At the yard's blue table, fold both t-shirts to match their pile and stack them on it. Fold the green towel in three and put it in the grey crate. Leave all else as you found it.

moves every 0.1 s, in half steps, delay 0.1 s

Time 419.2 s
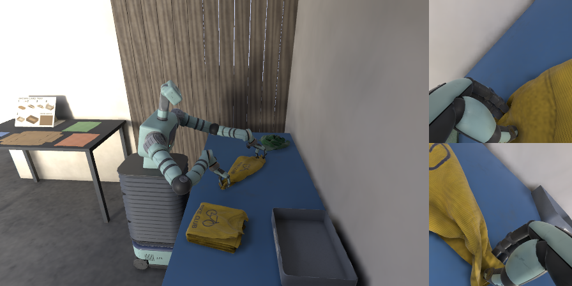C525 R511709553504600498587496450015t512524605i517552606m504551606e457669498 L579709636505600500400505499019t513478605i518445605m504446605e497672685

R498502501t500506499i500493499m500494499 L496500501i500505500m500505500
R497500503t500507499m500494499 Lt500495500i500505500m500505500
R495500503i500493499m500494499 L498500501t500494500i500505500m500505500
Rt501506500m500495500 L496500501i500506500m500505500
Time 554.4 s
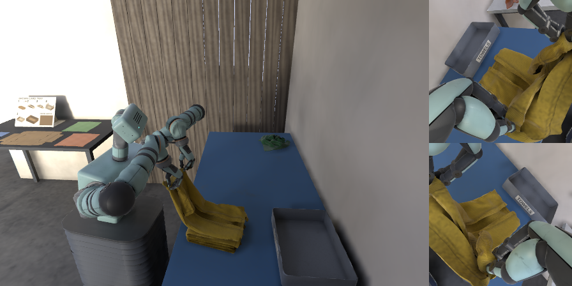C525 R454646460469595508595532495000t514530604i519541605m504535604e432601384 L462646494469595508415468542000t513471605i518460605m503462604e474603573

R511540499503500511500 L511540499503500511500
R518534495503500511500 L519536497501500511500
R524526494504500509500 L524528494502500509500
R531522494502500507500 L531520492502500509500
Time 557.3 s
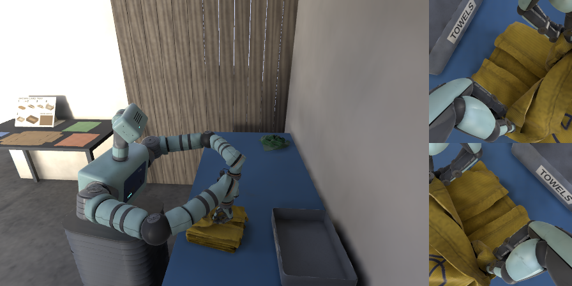C525 R498680449434573517574567500000t514531604i518541605m504535604e452636393 L507679483434573518435433537000t513471605i518460605m503462604e489634552

hold
L498496501
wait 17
R502500501 L502500499
R507504498 L507504498499498502500
R511508497501498502500 L511508499501498502500
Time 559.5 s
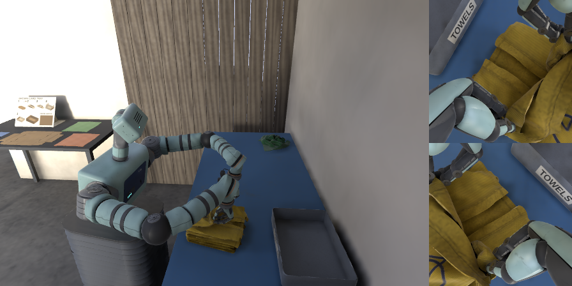C525 R498680449434573517574567500000t514531604i518541605m504535604e452636393 L507680483434573518435433537000t513471605i518460605m503462604e489634552

R515510498 L513510499
R517510498 L515512498499498502500
R518510496499498502500 L515512498499498502500
R516512496 L513510497
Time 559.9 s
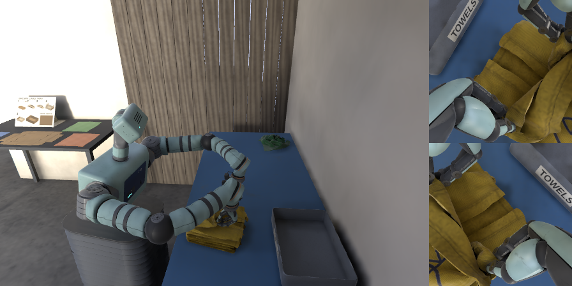C525 R503683448433572517573568501000t514531604i518541605m504535604e454638396 L511683482432572517436432536000t513471605i518460605m503462604e489636549

R513510497499498502500 L513510497502498501500
R511508499 L511508499
R507504498 L506504500
R502500499 L500500500500500500500
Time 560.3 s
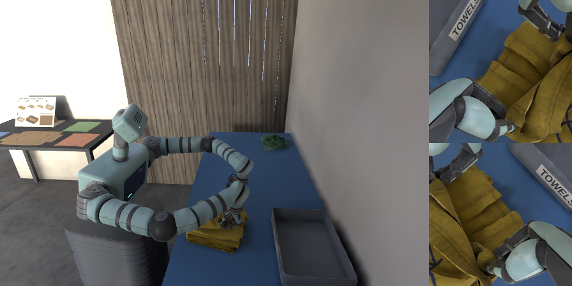C525 R506685447431571516572569502000t514531604i518541605m504535604e455640400 L514685482432571517436431534000t513471605i518460605m503462604e490638546

R498498499
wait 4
L498496499
hold
hold
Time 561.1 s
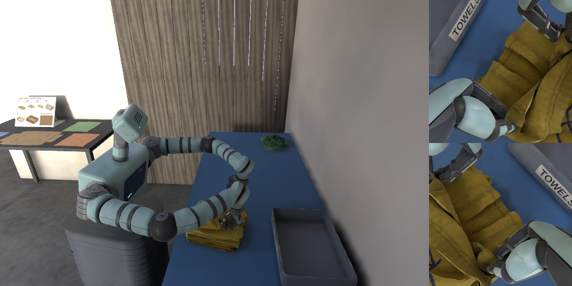C525 R506686447431571516572569502000t514531604i518541605m504535604e456640400 L514686481432571516437431534000t513471605i518460605m503462604e490638546

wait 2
R498496499t504536480 L499496502t505463480m501510494
R500496500t503529486i497481489m501496496 Lt504470486i497518490m501505497
R500494500t500510496i499498498m500510500 L500496500t501489496i499498499m500492500
Rt499491500i500515501m500520502 Lt500507500i500482502m499482502
R500496500t499487501i499518500m501522502 L498494499t500511500i500482501m499484501
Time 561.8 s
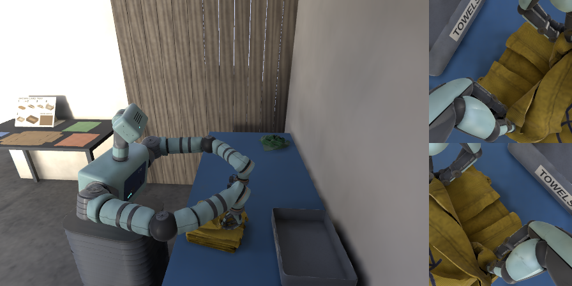C525 R507685447431571516572569502000t514531604i518543606m503537604e456640400 L515685481432571516437431534000t513471605i518459605m505460604e490638546

R500496500t499484501i499518499m501517501 L500494500t500514500i499482499m498482500
R500494500t500491500i499509499 L500494500t500509500i500492498m499491499
Rt500497500i500502500m500503500 Lt500503500i500497499m500496500
Li500501500
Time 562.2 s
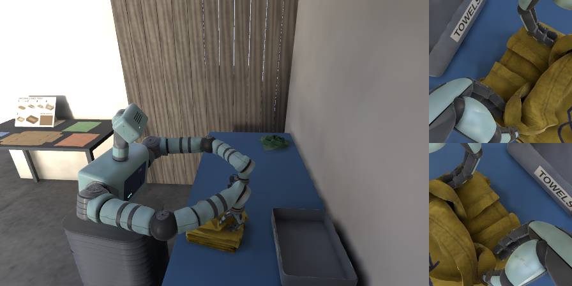C525 R507685447431571516572569502029t512519605i517561605m504559605e456640401 L515685481432571517437431534029t513481604i517440605m503440605e490638545

L498496499i500501501
Lt500499500
hold
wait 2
R502496499 L504496501
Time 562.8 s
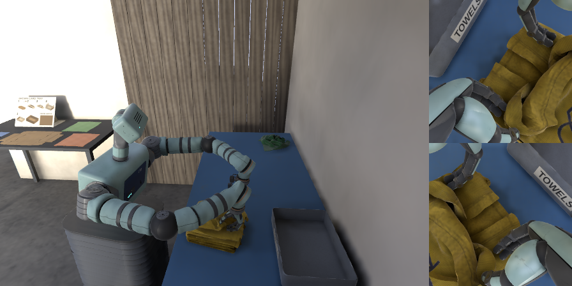C525 R507685447431571516572569502029t513518605i518560606m503560606e456640401 L515685481432571517437431534028t513481604i518440606m504440605e490638545

R509496496501500498500 L511496499
R516494496 L516496496499500498500
R520494495499500496500 L518494495499500496500
R521492493498500493500 L520492495500500494500
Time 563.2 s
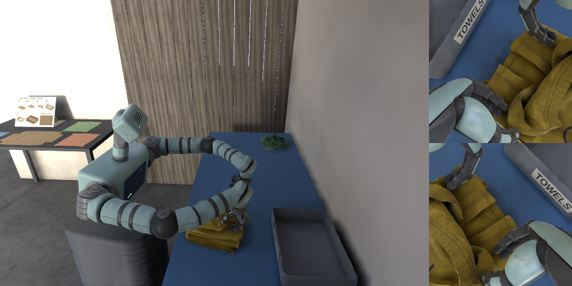C525 R510685446432571516573569502029t513518605i518560606m503560606e457640403 L518685481432571516436431535028t513481604i518440606m504440605e490638543

R519488493498500491500 L521488493498500491500
R517470492496500482500 L519470491495500482500
R515452492495500474500 L517452492493502473500
R503448497493500471500 L504448495493504471500
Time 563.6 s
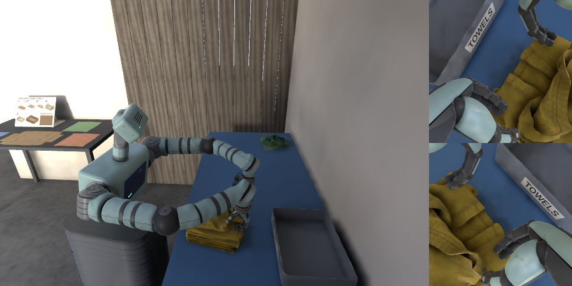C525 R515682445438577515578563501029t513518605i518560606m503560606e457638404 L524682479438577515431437536028t513481604i518440606m504440605e490636541

R489454501494498469500 L488454499491504471500
R471462507496496470500 L472462503489506470500
R454466510496496470500 L457466507489508470500
R441472511496496470500 L442472509491508473500
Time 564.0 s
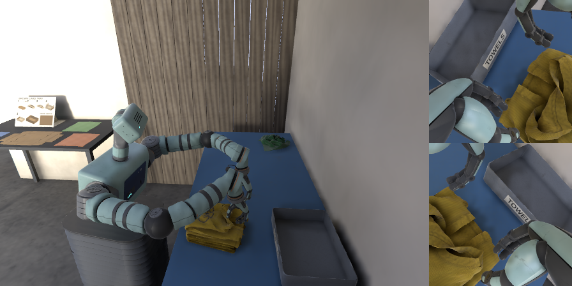C525 R514673445457590510590543500029t513518605i518560606m503560606e453633395 L523673478458590511420457542028t513481604i518440606m504440605e489631550

R434478513496494470500 L435478509491508473500
R436486516497492472500 L436486507491510473500
R438494514497490474500 L438494508490512475500e491510539
R438502514495488474500 L436502507492512475500e492516535
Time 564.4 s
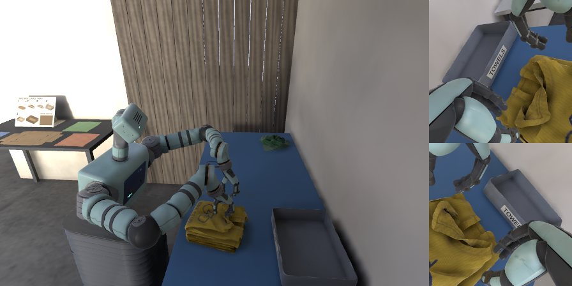C525 R502669447479598506598520503029t513518605i518560606m503560606e445631383 L510669480480598506416479550028t513481604i518440606m504440605e486629563

R438508516494488476500 L436508505492512477500
R449506513496490482500 L447506504495510482500
R462506508497492489500 L460506504497508489500
R480504505 L479504501
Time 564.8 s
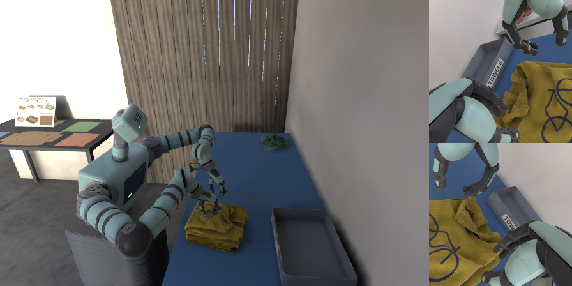C525 R491670450496600501599504510029t513518605i518560606m503560606e440631378 L499670481496600501418496558028t513481604i518440606m504440605e485631569

hold
R500498500500500500500 L500498500500500500500
hold
L496496501
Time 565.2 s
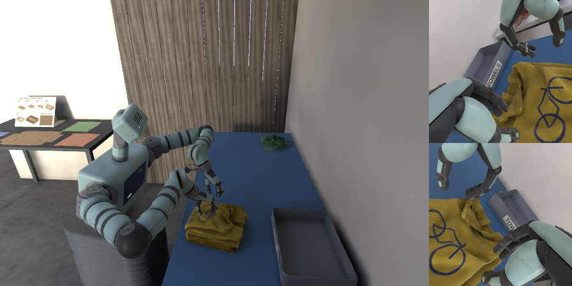C525 R488671451500600500599500513029t513518605i518560606m503560606e440632377 L496671481500600500420500560028t513481604i518440606m504440605e485631570

R496496499 L496498501t500503500i500497500m500497500
R494492490 L498502499498496493500t500506500i500494500m500494500
R491486481 L499506498493492488500
R486482469 L500512494488488482500
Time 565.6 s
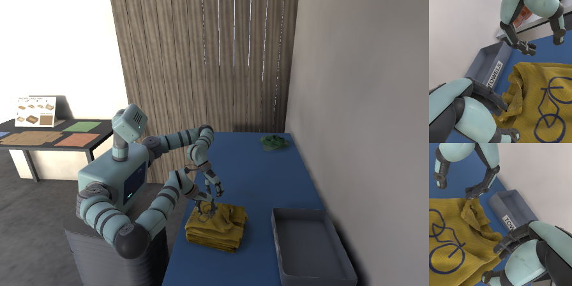C525 R488671450500600500599500513029t513518605i518560606m503560606e439631377 L496671481502600499419502559033t513483604i518438606m504438605e485632570

R483480464 L500518492485486477500
R481480464 L501520490486484475500
R480482466 L503524488486484475500
R478486467 L509528484486484474500
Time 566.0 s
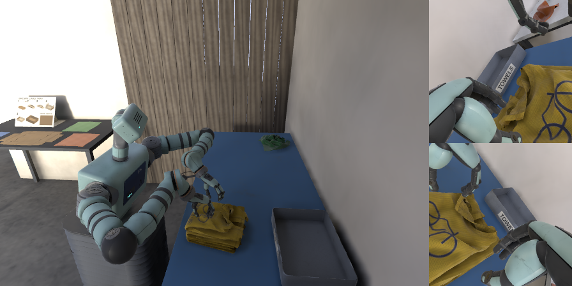C525 R484667443500600500599500513029t513518605i518560606m503560606e432629371 L497675479518598490415520549040t513487604i518434606m504434605e486637568

R477488469 L511532482488484474500
R483492479 L512530485491486481500
R490494491 L513524491494490486500
L513518497
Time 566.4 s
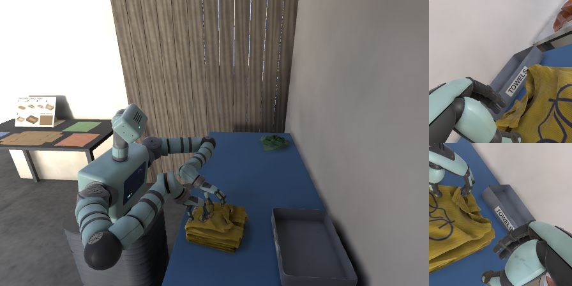C525 R480665436500600500599500513029t513518605i518560606m503560606e424628366 L500682475536592485415539536040t513487604i518434606m504434605e487647562

R498496501 L513510499499498498500
L517502498
L524498496
L528496495
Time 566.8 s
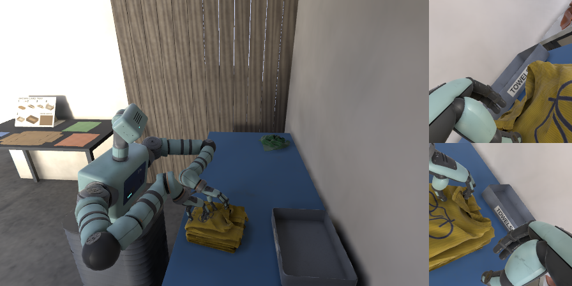C525 R480665436500600500599500513029t513518605i518560606m503560606e423627366 L504685474539591484416542533040t513487604i518434606m504434605e487650561

L532494496e501486502
L536494495
L536496495
L536494495
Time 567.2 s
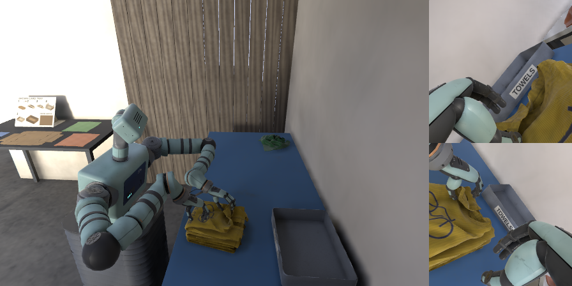C525 R480665436500600500599500513029t513518605i518560606m503560606e424628366 L512685473539591484416542534040t513487604i518434606m504434605e488648561

L536494495
L537496493
L539498492
L543500493e503494490
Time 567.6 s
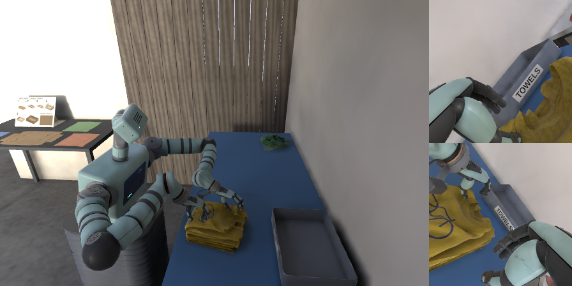C525 R480665436500600500599500513029t513518605i518560606m503560606e424628366 L520685471539591485416542534040t513487604i518434606m504434605e488647561

L545500494
L543498493
L539498494
L528498497500500500500
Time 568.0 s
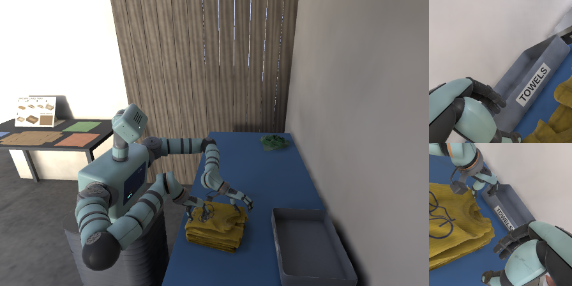C525 R480665436500600500599500513029t513518605i518560606m503560606e424628366 L531686469539591484416542534040t513487604i518434606m504434605e488646559

L519492499499500502500
L511466505502500507500
L507442512506500510500
L501436519506500514500e498446508
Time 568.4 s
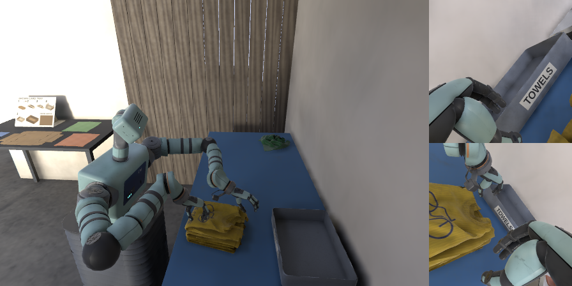C525 R480665436500600500599500513029t513518605i518560606m503560606e424628366 L536683469537592485415540534040t513487604i518434606m504434605e489644558

L496438524505500518500e495444511
L477444531507500519500
L457450538509500521500
L435456547509500521500
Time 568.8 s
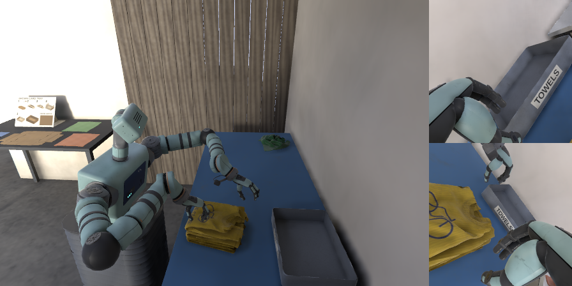C525 R480665436500600500599500513029t513518605i518560606m503560606e423627366 L534670474525596490411527536040t513487604i518434606m504434605e487632561

L424462552509500521500
L429474547507500519500
L447484535505500512500
L470492519502500507500
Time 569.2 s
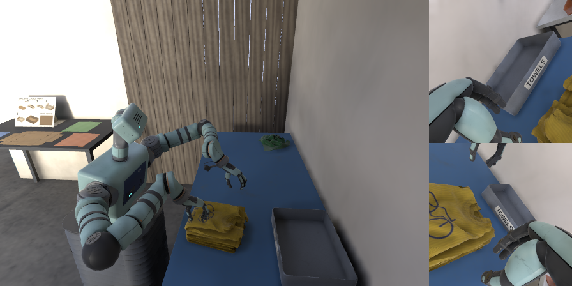C525 R480665436500600500599500513029t513518605i518560606m503560606e423627366 L519663485511599495408512537040t513487604i518434606m504434605e483623570

L490496506
hold
hold
hold
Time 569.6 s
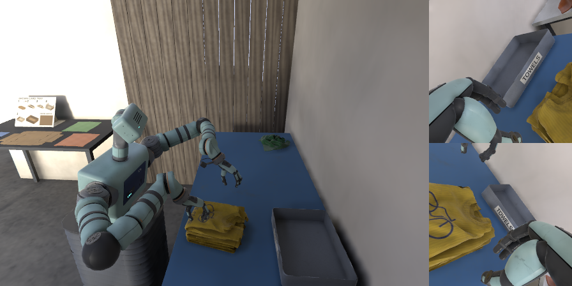C525 R480665436500600500599500513029t513518605i518560606m503560606e423627366 L516662487508600496408509537040t513487604i518434606m504434605e482622572

B500503500
B500508501
B501513502
B501519503
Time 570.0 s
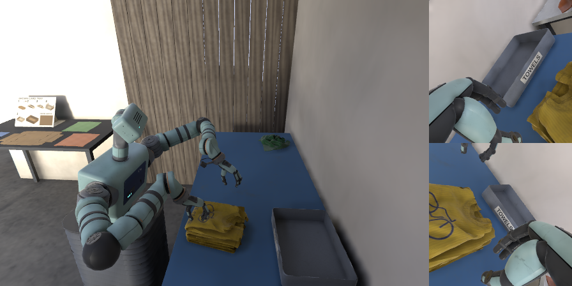C525 R480665437500600500599500513029t513518605i518560606m503560606e424627367 L516662488508600497408509537040t513487604i518434606m504434605e482622574

B501524504
B501529505
B501534505
B501539506
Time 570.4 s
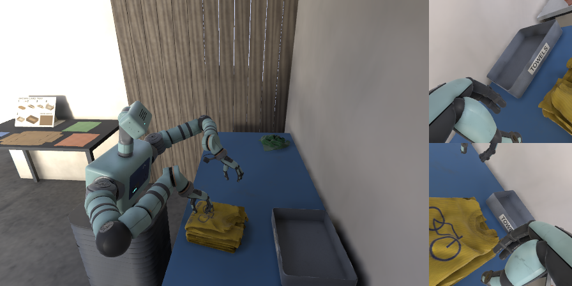C525 R484665448500600500599500514029t513518605i518560606m503560606e429627378 L519662500508600497407509536040t513487604i518434606m504434605e484622585

B502544507
B502548508
B502552508
B502556509
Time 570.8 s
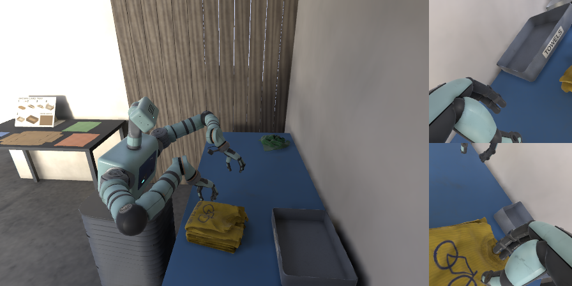C525 R490665469500600500599500516029t513518605i518560606m503560606e436627397 L524662521508600497406509534040t513487604i518434606m504434605e487622606

B502559509
B502562510
B502565510
B502568510
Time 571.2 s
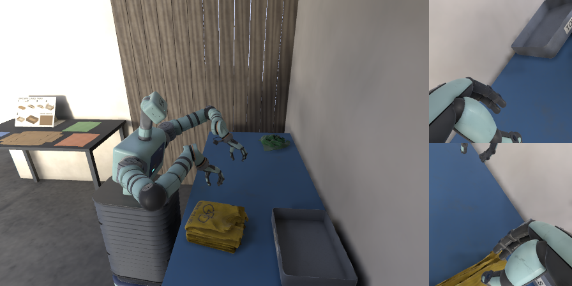C525 R496665493500600500598500518029t513518605i518560606m503560606e446627424 L530662547508600497406509532040t513487604i518434606m504434605e491622634

B502570511
B502571512
B502572511
B502572511
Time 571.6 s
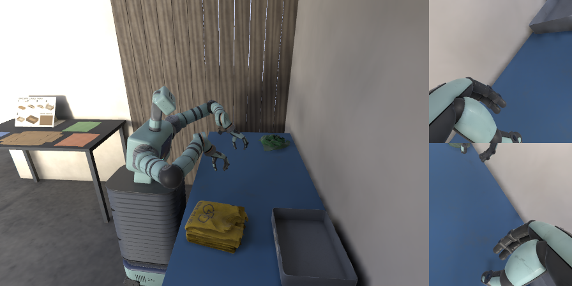C525 R505665531500600500598500522029t513518605i518560606m503560606e456627456 L536662586508600497404509528040t513487604i518434606m504434605e494622667

B502572511
B503572512
B503572512
B502571511
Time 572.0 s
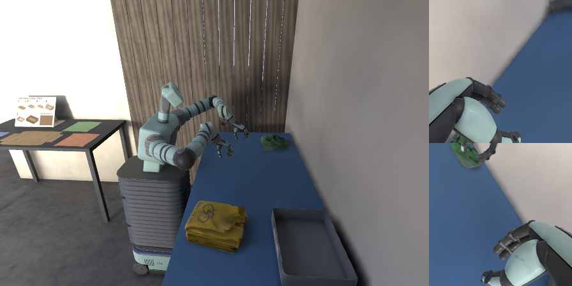C525 R512665567500600500597500525029t513518605i518560606m503560606e466627490 L541662622508600498404509525040t513487604i518434606m504434605e496622702

B502569510
B502568511
B502565511
B502563510
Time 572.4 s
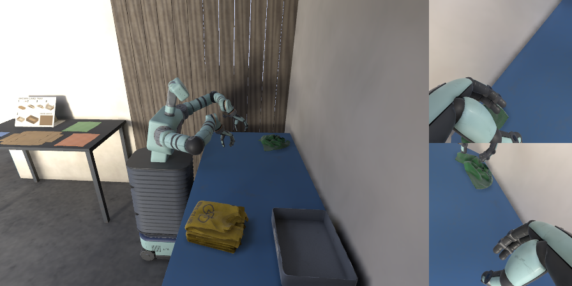C525 R517665598500600500596500528029t513518605i518560606m503560606e474627523 L545662654508600498403509522040t513487604i518434606m504434605e497622736

B502560509
B502556508
B502552508
B502548508
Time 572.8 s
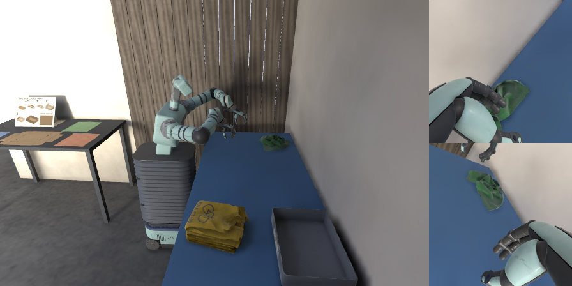C525 R521665629500600500595500531029t513518605i518560606m503560606e480627552 L547662686508600498402509519040t513487604i518434606m504434605e497622766

B501544507
B501540506
B501535505
B501530505
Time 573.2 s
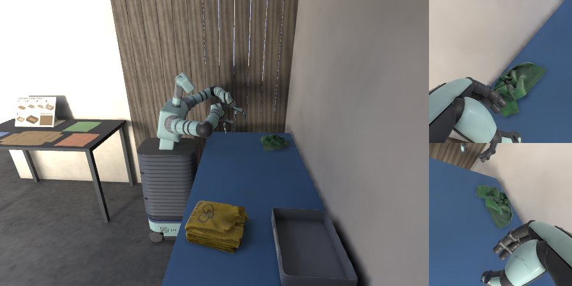C525 R524665654500600500594500534029t513518605i518560606m503560606e484627574 L548662712509600498402509517040t513487604i518434606m504434605e497622788

B501525504
B501520503
B501514502
B501508501
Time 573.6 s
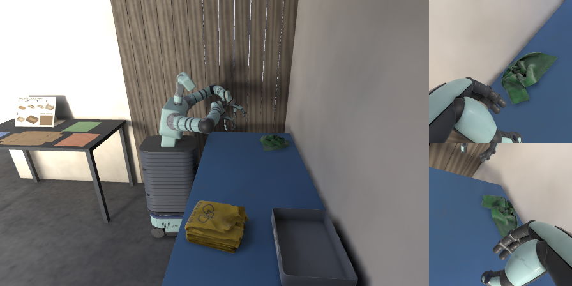C525 R525665667500600500594500535029t513518605i518560606m503560606e486627586 L549662726509600498402509515040t513487604i518434606m504434605e496622800

hold
hold
hold
hold
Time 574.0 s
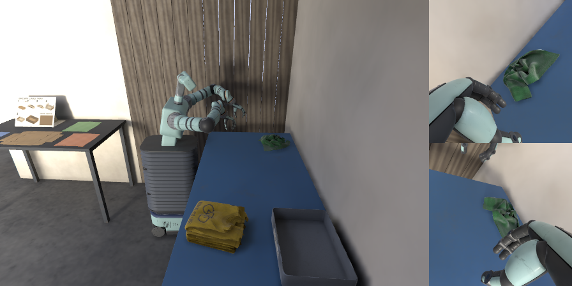C525 R525665669500600500594500535029t513518605i518560606m503560606e486627588 L549662727509600498402509515040t513487604i518434606m504434605e496622802

hold
hold
hold
hold
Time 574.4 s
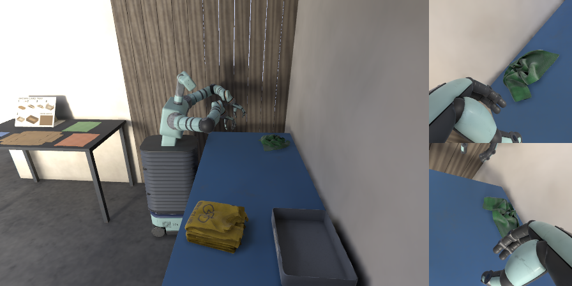C525 R525665669500600500594500535029t513518605i518560606m503560606e486627588 L549662727509600498402509515040t513487604i518434606m504434605e496622802

R518500495i500501500m500501500 L507502496500498500500t500496500i500503500m500503500
R541506493501498498500 L519506493500496500500m500501500
R563512490501496498500 L530512489500496500500t501484497i500510498m500505499
R575516489501496498500 L539518488500494500500t500497500i500503500m500504500
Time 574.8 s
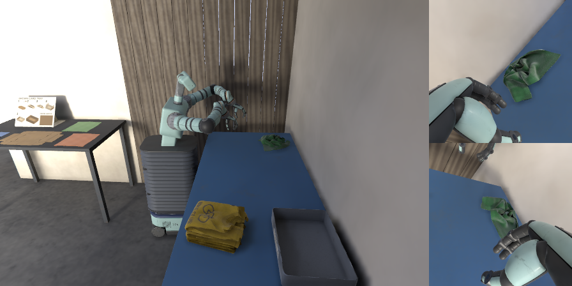C525 R530666668500600500593500535029t513518605i518560606m503560606e487629588 L551663727508600499401509514036t513485604i518436606m504436605e497623801

R580518489501496498500 L541522486500492500500t501488498i500509498m500505499
R579520491501496498500 L541522486500494500500t499505501i500498500m500501500
R574524493501496496500 L541524486500494500500i500498500
R574526495501496496500 L541526488500492500500
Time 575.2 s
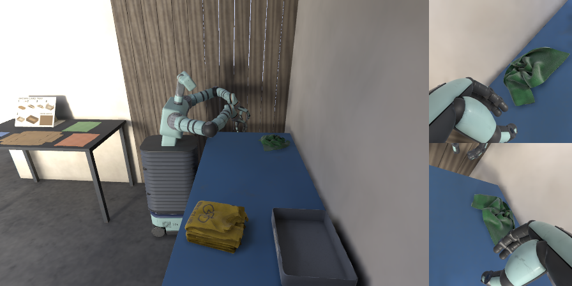C525 R545669666500600500592499538030t513518605i518561606m503561606e491636591 L559668724508600499401508509021t514476603i518443604m504440605e502626794

R573526499501496496500 L541528488500492500500i500498501
R572528501501496496500 L542528489500494500500
R570530502501496496500 L542530489500494500500
R568532502501496496500 L544532489500492500500
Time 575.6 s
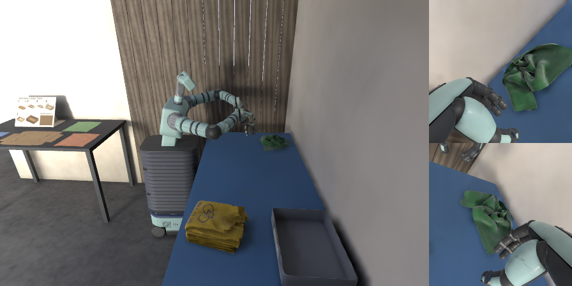C525 R564677665502600501591498542030t513518605i518561606m503561606e496643597 L570675720506600500400506504029t513482604i518439605m504439605e507631787

R565534503501494496500 L544534489500492500500
R564534507 L544534489500494500500
R564534509501496496500 L542534489500494500500
R564532509501496496500 L544536491501494498500
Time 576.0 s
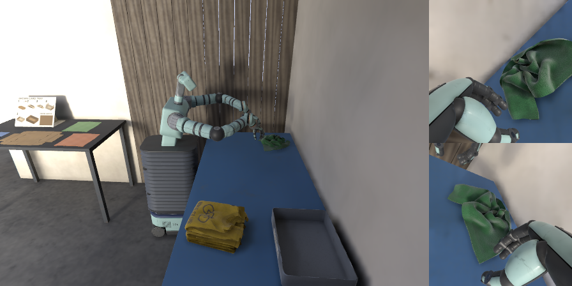C525 R580685665503600502589497545030t513518605i518561606m503561606e501649606 L581683718505600500400505498030t513482604i518439605m504439605e510637778

R561536512 L544538491499496498500
R557538518499498498500 L544538491
R543532518 L535530493501498498500
R527522516 L522520496
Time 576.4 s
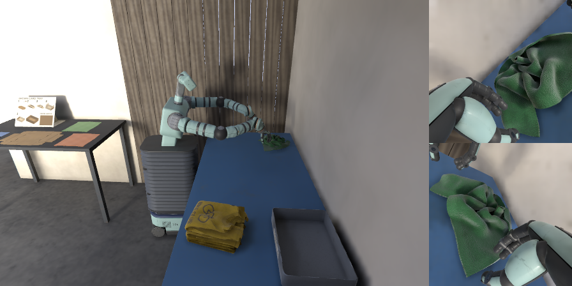C525 R594694668503600503588496547030t513518605i518561606m503561606e507653621 L591693715505600500400505495030t513482604i518439605m504439605e512643767

R510506509 L509508498
R499498504
L496496501
R496496501501500498500
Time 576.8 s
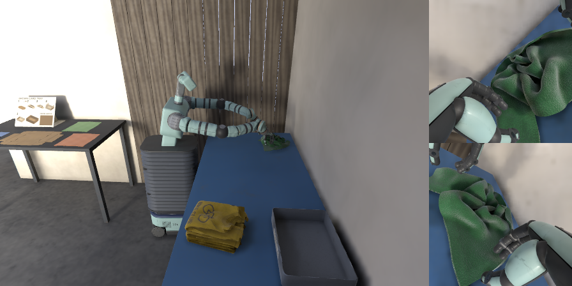C525 R598697669504600502588496547030t513518605i518561606m503561606e508654628 L595696715505600501400505494030t513482604i518439605m504439605e512646762

hold
hold
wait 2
R494496500
L496494501
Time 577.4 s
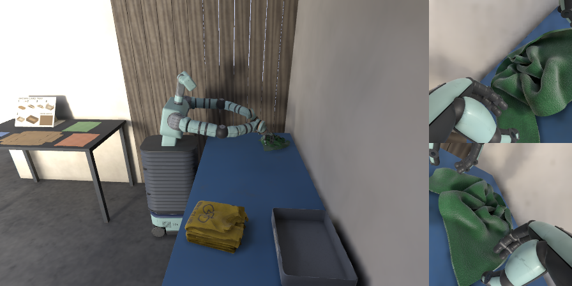C525 R598697670505600503588495547030t513518605i518561606m503561606e508654627 L595696715505600501400505494030t513482604i518439605m504439605e512646763

R494496500
hold
hold
R496504501 L496508501
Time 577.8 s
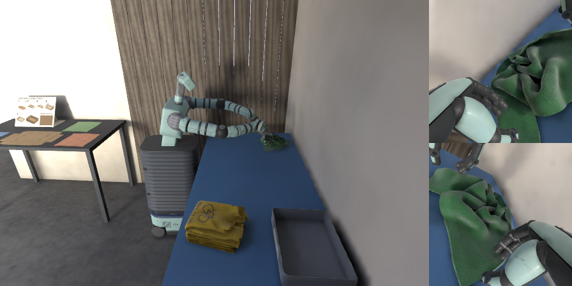C525 R598697670505600502588495547030t513518605i518561606m503561606e508654627 L595696715505600501400505494030t513482604i518439605m504439605e512646763

R496516501 L496520501
R497526503 L496530501
R496530505 L498536501
R495528505 L498532501
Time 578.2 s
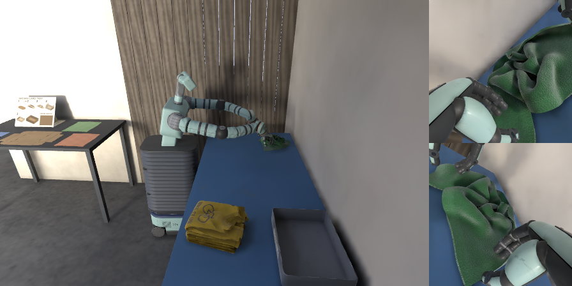C525 R598701670505600503588495547030t513518605i518561606m503561606e508656628 L595700715505600501400505494030t513482604i518439605m504439605e512648762

R496522501 L496526501
R496516501 L496520501
R496512501 L496514501
R496510501 L496510501
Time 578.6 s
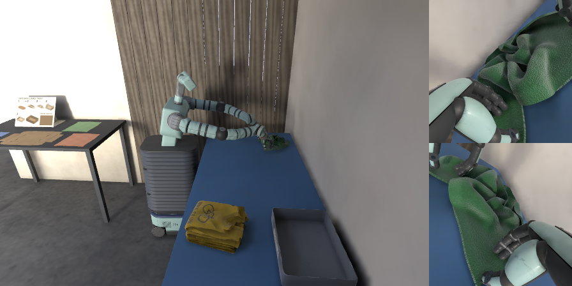C525 R598707670505600503588495547030t513518605i518561606m503561606e508659630 L595707715505600501400505494030t513482604i518439605m504439605e512652761

R494506500 L496508501
R494502500 L496504501
Rt500499500 Lm500500501
R496502499
